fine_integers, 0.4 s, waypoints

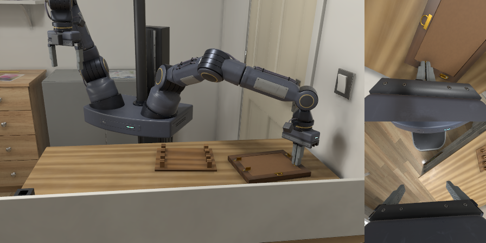R 369 -78 308, 0 0 -100, 0 100 0, 110. L 228 754 34, 0 0 -100, -50 -86 -1, 2. Base. Camera 1299 787 547, -86 -37 -35, -40 92 2
36919,-7794,30827,-2,-31396,8,11000,22778,75360,3363,-30280,8166,-24,177,0,0,0

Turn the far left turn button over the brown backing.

36954,-7710,30840,-2,-31407,14,11000,22505,74965,3145,-28152,13860,-26,0,0,0,-1
